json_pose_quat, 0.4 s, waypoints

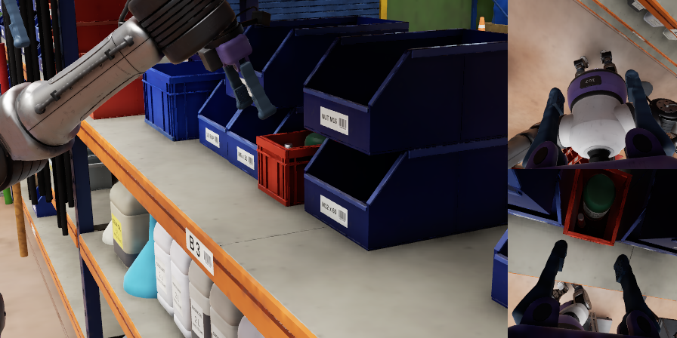R 413 -476 171, 29 -29 -91, -71 -70 0, 79. L 304 -48 280, 0 0 -100, 0 -100 0, 100. Camera -739 -949 405, 89 37 -27, 38 -93 -2
{"right": {"position": [0.413, -0.476, 0.171], "rotation": [0.082, 0.903, -0.375, 0.193], "gripper": 0.079}, "left": {"position": [0.304, -0.048, 0.280], "rotation": [0.001, 1.000, 0.000, 0.000], "gripper": 0.100}}

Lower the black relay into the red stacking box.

{"right": {"position": [0.407, -0.470, 0.177], "rotation": [0.090, 0.897, -0.374, 0.215]}, "left": {"position": [0.305, -0.048, 0.280]}}
